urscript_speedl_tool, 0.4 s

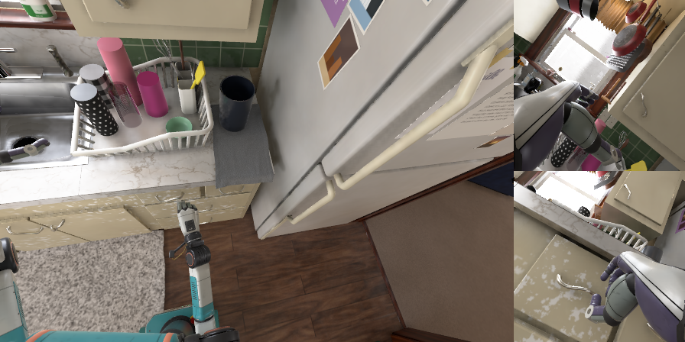R -151 960 283, -39 56 73, -10 -82 57, 13, tips 17 25 104, 17 70 105, 6 36 86, -9 31 79, -19 32 70. L -376 415 262, 56 7 83, 79 25 -56, 93, tips 15 10 122, 21 -103 119, 4 -105 123, -13 -106 119, -28 -101 98. Camera 1064, 16 89 43, 98 -18 0

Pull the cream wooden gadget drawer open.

speedl(in_tool([0.028, 0.009, 0.029, 0.01, -0.05, -0.02]), a=5) # right
rq_move(219) # right
set_thumb([0.000, 0.000, 0.000]) # right
set_index([0.000, 0.000, 0.000]) # right
set_middle([0.000, 0.000, 0.000]) # right
set_ring([0.000, 0.000, 0.000]) # right
set_little([0.000, 0.000, 0.000]) # right
speedl(in_tool([0.000, 0.000, 0.000, 0.00, 0.00, 0.00]), a=5) # left
rq_move(0) # left
set_thumb([0.000, 0.000, 0.000]) # left
set_index([0.000, 0.000, 0.000]) # left
set_middle([0.000, 0.000, 0.000]) # left
set_ring([0.000, 0.000, 0.000]) # left
set_little([0.000, 0.000, 0.000]) # left
